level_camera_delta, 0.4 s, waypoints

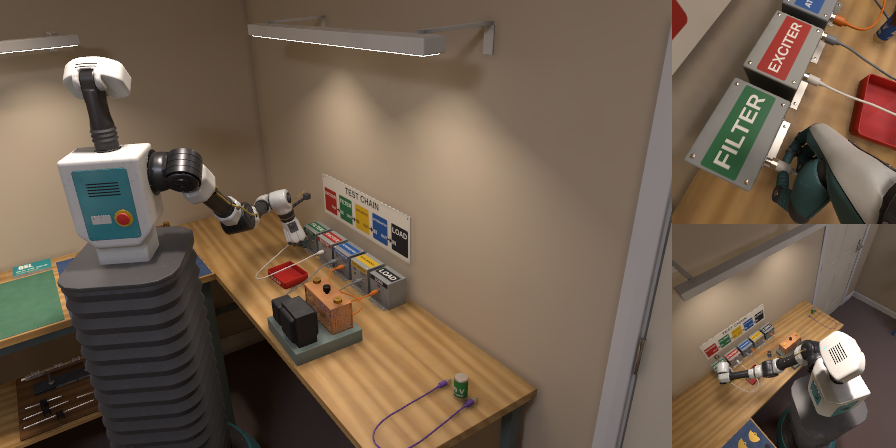R -204 954 1947, -2 78 63, 42 58 -70, 2, tips 17 34 106, 18 58 108, 6 45 63, -10 43 56, -22 42 51. Base. Camera 997, -3 41 91, 100 6 0

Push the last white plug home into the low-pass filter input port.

R509496506498504503498t504524485i505477483m500499501r500500500l500500500 B500500500
